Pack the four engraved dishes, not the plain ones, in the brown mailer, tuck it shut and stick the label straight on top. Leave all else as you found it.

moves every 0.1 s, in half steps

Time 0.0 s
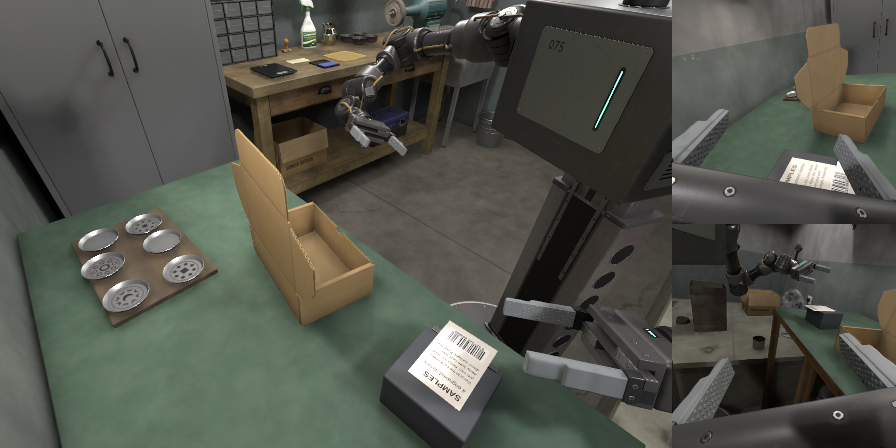C538 R531597451537507407415463463110e552561558 L547582309405507529530541586110e662613300

R500500500500500500460
R495492517505508496460
R488480543512518491460
R483472564517528489468
R481470571519530489500
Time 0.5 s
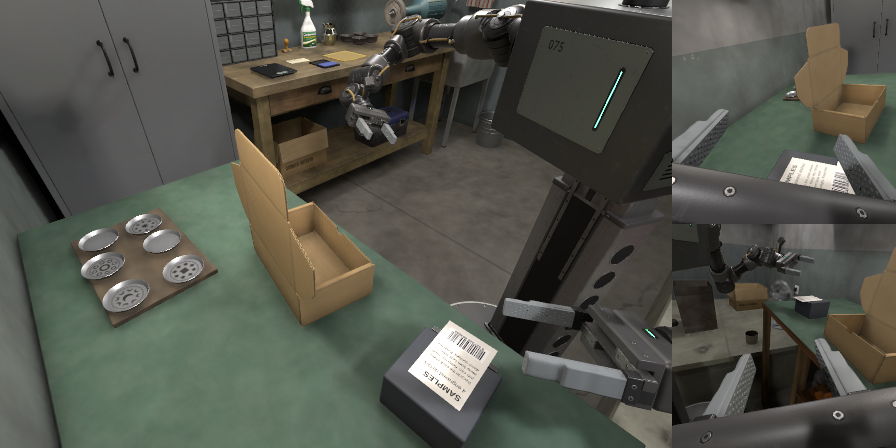C538 R529593460525513404409471472059e559554564 L547582309405507530530541586110e662613300

R481470571519530489500
R479470570519530489500
R479470570519530487500
R479470571519530487500
R482470573519530487500
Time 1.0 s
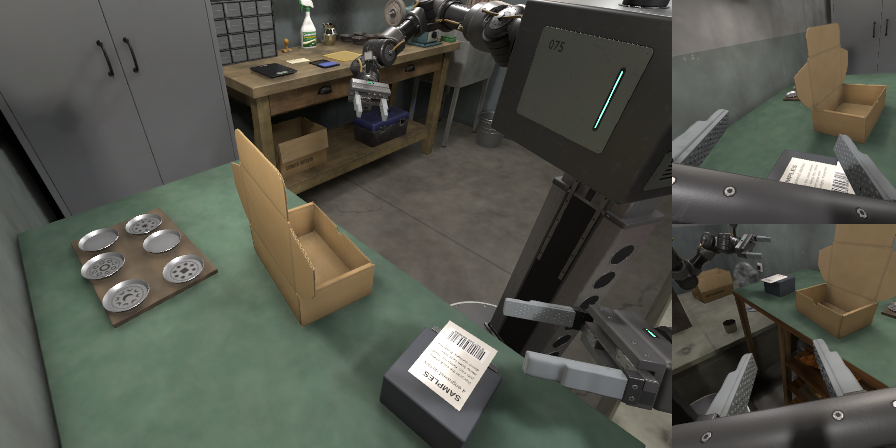C538 R523586478501528404402484494059e576536572 L547582309405507529530541586110e662613300

R482470573519530489500
R482470573519530489500
R480472573520530486500e558454502
R480470573520530486500e558458500
R480470573519530489500e552460498
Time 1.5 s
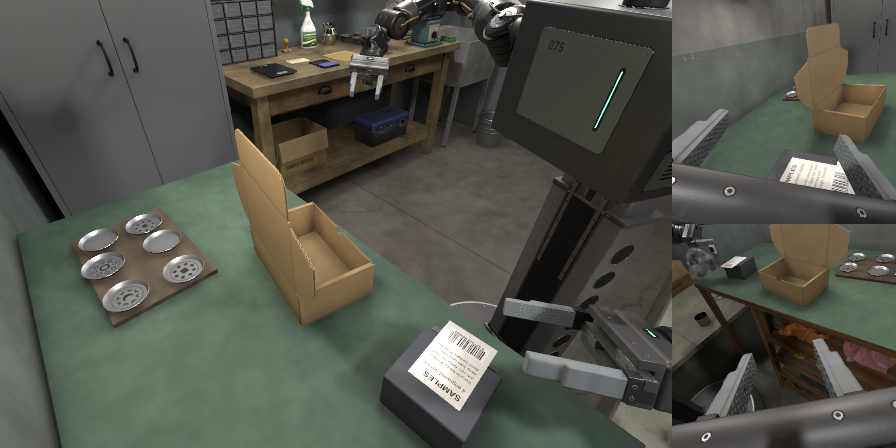C538 R519578497481545413402494518059e592522573 L547582309405507529530541586110e662613300

R481472575519528489500e548460497
R481470577519530487500e542460493
R483472575519530487500
R483470575519530489500
R483470575521530488500
